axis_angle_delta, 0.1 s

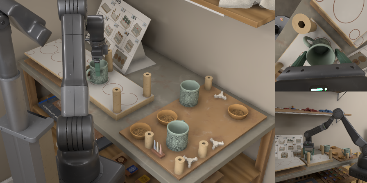R 593 258 98, 0 0 -100, 87 49 -1, 95. Base. Camera -771 -671 1142, 72 38 -58, 47 -88 1

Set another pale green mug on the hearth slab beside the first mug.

position: 0.0 -0.3 3.5; rotation: 0.94 -0.33 0.00 0.7; gripper: 10.6
base: 0.0 0.0 0.0
